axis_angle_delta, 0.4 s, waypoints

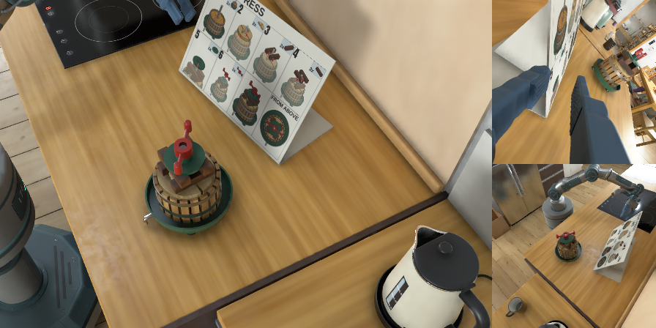R 677 223 155, 33 -88 -34, -78 -46 43, 32. Base. Camera 556 -975 1166, 14 56 -81, 97 -24 1

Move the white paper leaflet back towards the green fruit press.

position: -4.8 -5.3 4.1; rotation: 0.97 -0.04 -0.23 21.1; gripper: 7.1
base: 0.0 0.0 0.0
